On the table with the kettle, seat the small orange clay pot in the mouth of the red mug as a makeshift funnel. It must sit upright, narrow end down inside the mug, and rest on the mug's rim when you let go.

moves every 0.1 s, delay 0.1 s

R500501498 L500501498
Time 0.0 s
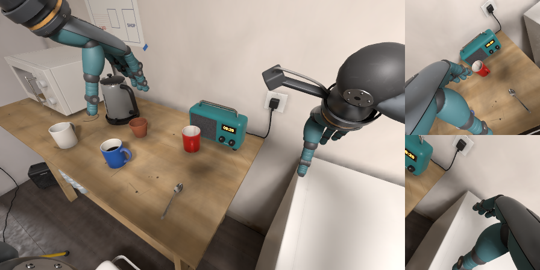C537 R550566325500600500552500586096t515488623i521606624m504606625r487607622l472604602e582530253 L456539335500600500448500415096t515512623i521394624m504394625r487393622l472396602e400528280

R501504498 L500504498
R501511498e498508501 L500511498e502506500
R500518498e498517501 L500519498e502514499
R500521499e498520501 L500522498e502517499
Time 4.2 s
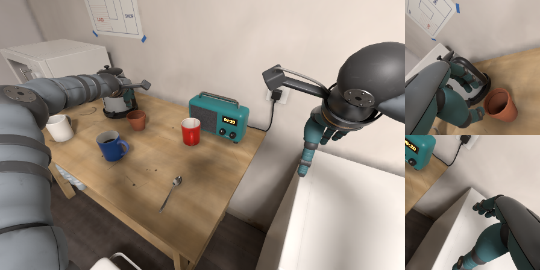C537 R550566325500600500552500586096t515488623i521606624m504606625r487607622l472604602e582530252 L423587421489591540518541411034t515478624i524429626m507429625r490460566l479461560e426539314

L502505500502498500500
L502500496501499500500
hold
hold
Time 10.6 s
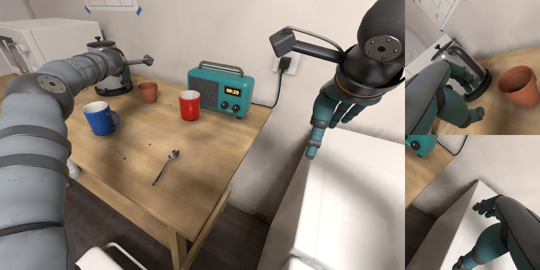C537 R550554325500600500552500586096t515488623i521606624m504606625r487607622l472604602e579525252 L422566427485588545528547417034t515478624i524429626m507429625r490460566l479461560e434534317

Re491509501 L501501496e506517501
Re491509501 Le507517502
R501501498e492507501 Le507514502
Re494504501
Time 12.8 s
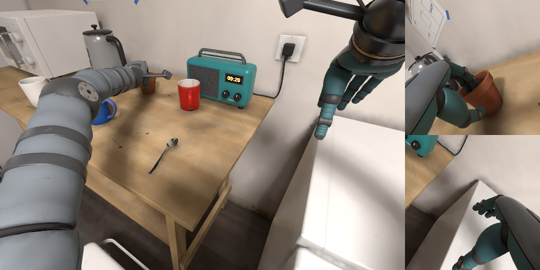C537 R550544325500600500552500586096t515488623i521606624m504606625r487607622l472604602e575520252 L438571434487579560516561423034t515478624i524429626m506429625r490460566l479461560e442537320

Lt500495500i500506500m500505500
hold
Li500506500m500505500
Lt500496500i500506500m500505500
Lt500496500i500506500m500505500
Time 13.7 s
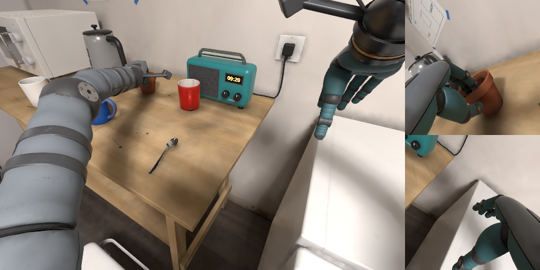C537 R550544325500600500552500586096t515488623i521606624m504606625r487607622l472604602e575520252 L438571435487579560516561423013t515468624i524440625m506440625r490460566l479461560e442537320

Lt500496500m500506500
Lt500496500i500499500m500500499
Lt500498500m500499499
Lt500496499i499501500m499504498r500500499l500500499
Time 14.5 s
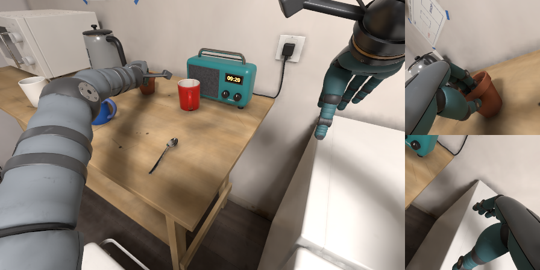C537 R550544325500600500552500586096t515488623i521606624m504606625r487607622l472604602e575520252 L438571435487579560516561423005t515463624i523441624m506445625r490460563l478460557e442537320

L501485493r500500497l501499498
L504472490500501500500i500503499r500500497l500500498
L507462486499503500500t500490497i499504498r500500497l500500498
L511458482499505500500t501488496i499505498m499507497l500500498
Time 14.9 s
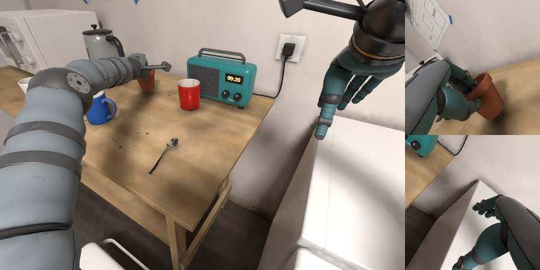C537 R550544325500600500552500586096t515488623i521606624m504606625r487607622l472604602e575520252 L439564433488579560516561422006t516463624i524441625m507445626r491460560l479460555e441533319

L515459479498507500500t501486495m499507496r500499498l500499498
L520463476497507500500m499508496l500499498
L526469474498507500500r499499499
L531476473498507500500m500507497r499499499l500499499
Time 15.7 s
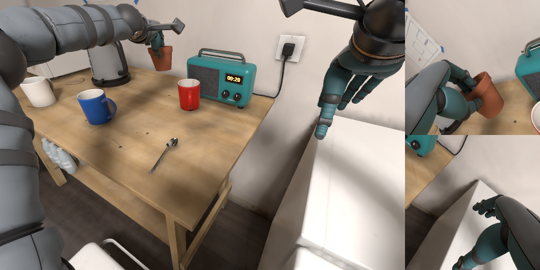C537 R550544325500600500552500585096t515488623i521606624m504606625r487607622l472604602e575520252 L462538414500583555499555417005t516463624i523441625m507445626r490459557l478458551e433516306

R500500498 L540506474498506500500
L535509475497507500500
L528509478497507499500
L518507485498505499500
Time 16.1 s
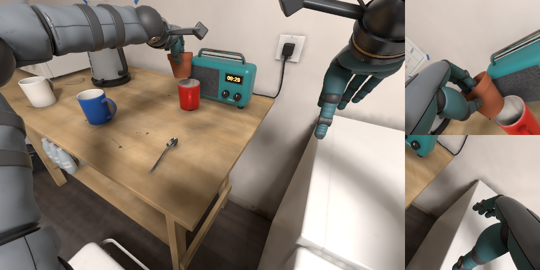C537 R550543325500600500552500586096t515488623i521606624m504606625r487607622l472604602e575520252 L478541404505586552490552415004t516463624i523442624m507445626r490457556l478458551e432514304

L508504493
L502502497500501500500
hold
hold
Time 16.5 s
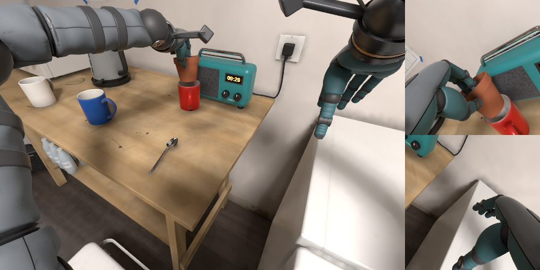C537 R550543325500600500552500586096t515488623i521606624m504606625r487607622l472604602e575520252 L482542401507586550488551415004t516463624i523442624m507445626r490457556l478458551e432514304

hold
hold
L500500496
hold
hold
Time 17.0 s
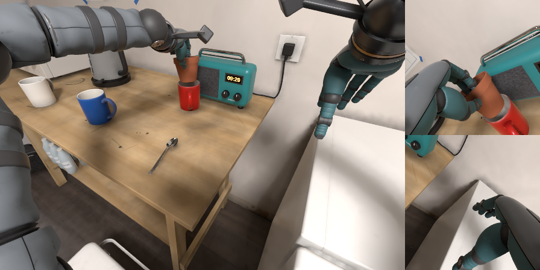C537 R550543325500600500552500586096t515488623i521606624m504606625r487607622l472604602e575520252 L482542401507586550488551415004t516463624i523442624m507445626r490457556l478458551e431514303

hold
L501508500507500503500e499505504
L503516500513500505500e495512508
L504522498512500505500e495514509
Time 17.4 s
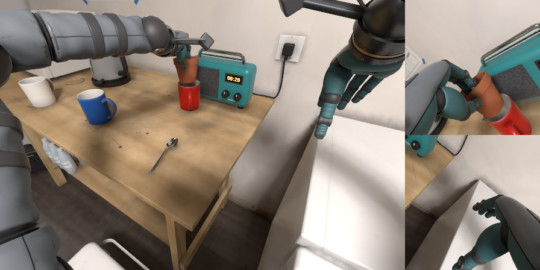C537 R550543325500600500552500586096t515488623i521606624m504606625r487607622l472604602e575520252 L482545402505583556486556418004t516463624i523442624m507445626r490457556l478458551e430515304

L503523497508500503500
L502521497505500501500
L501517497
L500513498t500486495i500504499m499508496
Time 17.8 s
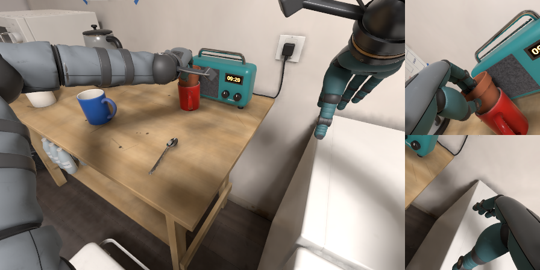C537 R550544325500600500552500586096t515488623i521606624m504606625r487607622l472604602e575520252 L483554401502577564484564425004t516463624i523442624m507445626r490457556l478458551e428521307

L500510498
L500506498
hold
hold
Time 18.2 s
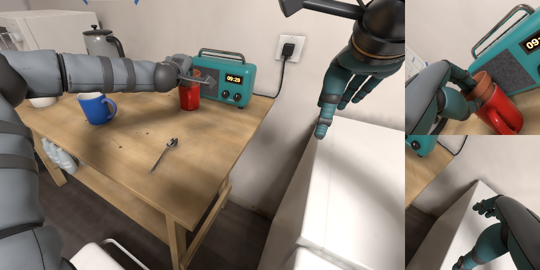C537 R550544325500600500552500586096t515488623i521606624m504606625r487607622l472604602e575520252 L483557401502576564484564425004t515463624i523442624m507445625r490457556l478458551e427523308

hold
Lt500493498i500502499m499504498
L500501499t499500500i500499500m500501500
Lt500501500m500499500
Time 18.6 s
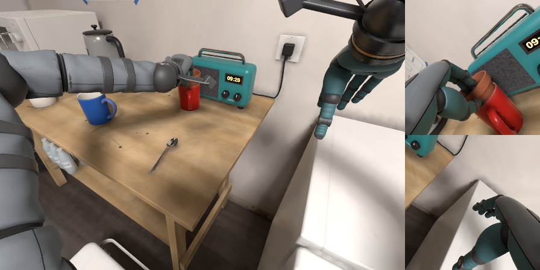C537 R550544325500600500552500585096t515488623i521606624m504606625r487607622l472604602e575520252 L483557401502576564484564425005t515463624i523441624m506445626r490457556l478458551e427523308

Lt500502500i500498500m500499500
L500501498t500502500i500498500m500498500
Lt500503500i500497500m500498500
Lt500508500i500490501m500488499r500502503l501502502
Lt500508500i500488500m500487498r500503504l500501503
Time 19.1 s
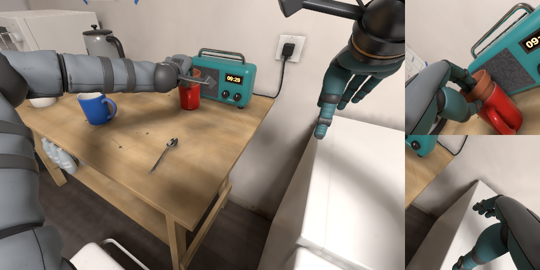C537 R550544325500600500552500586096t515488623i521606624m504606625r487607622l472604602e575520252 L483557401502577564484564425012t515466624i523437624m507441626r490457556l478458551e427523308

Lt500507500i500492500m500490499r500502506l500502505
Li501500500m500498500
L500493499i501504501
L500480499r500500502l501500502
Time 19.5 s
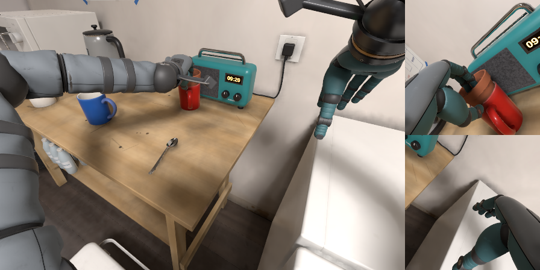C537 R550544325500600500552500586096t515488623i521606624m504606625r487607622l472604602e575520252 L483557401502577564484564424030t515474624i524429625m507430625r490460562l478460556e427523308

L500469497i500502500m500501500r500500502
L500465495r500500502l500500502
L500465491r500500502
L498467485l500500501
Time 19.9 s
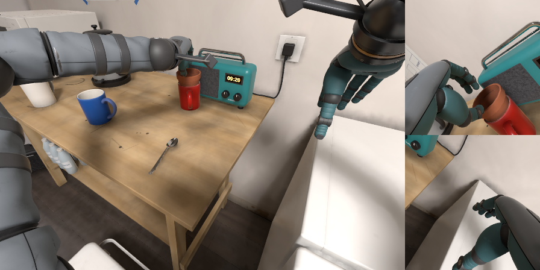C537 R550544325500600500552500586096t515488623i521606624m504606625r487607622l472604602e575520252 L483543401502577564484564425028t515475624i524432625m507431625r490460565l478461558e428518305

L496471478
L496476472
L495481468
L494484465499500501500
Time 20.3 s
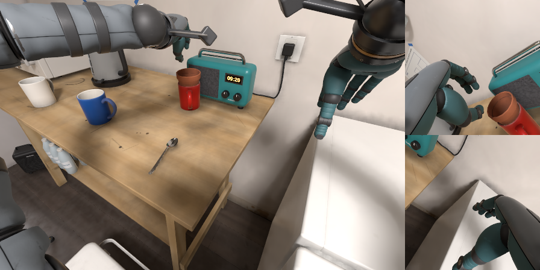C537 R550544325500600500552500586096t515488623i521606624m504606625r487607622l472604602e575520252 L481531391502576565484564425028t515475624i524432625m507431625r490460566l478460559e424513299

L495489471
L498495485
hold
hold
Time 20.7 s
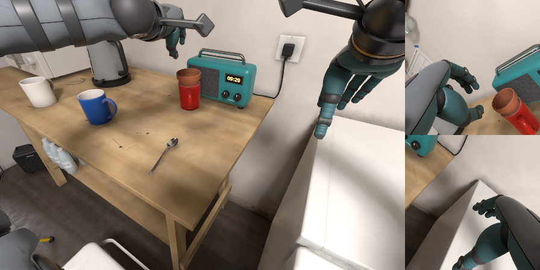C537 R550544325500600500552500586096t515488623i521606624m504606625r487607622l472604602e575520253 L479527382502577564484563424028t515475624i524432625m507431625r490460566l478460559e419513293

hold
hold
hold
hold
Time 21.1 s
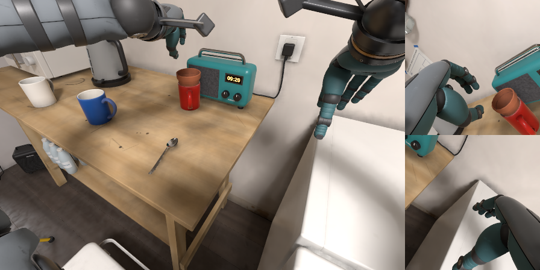C537 R550544325500600500552500586096t515488623i521606624m504606625r487607622l472604602e575520252 L479527382502577564484563424028t515475624i524432625m507431625r490460566l478460559e419512293

hold
hold
L500501498
hold
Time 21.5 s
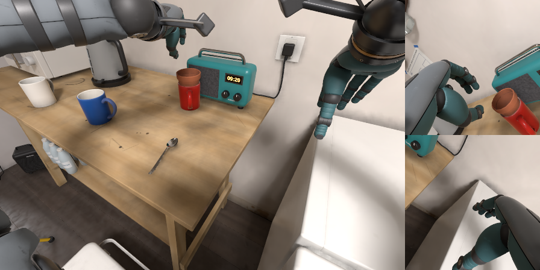C537 R550544325500600500552500586096t515488623i521606624m504606625r487607622l472604602e575520252 L479527382502577564484563424028t515475624i524432625m507431625r490460566l478460559e419512293

hold
hold
hold
hold
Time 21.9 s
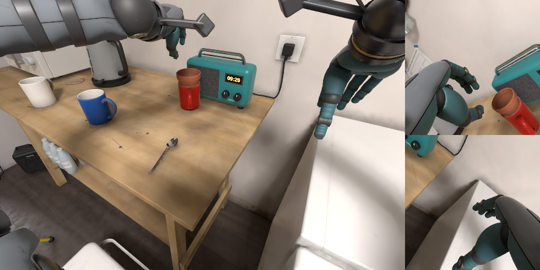C537 R550544325500600500552500586096t515488623i521606624m504606625r487607622l472604602e575520252 L479527382502577564484563424028t515475624i524432625m507431625r490460566l478460559e419512293

done
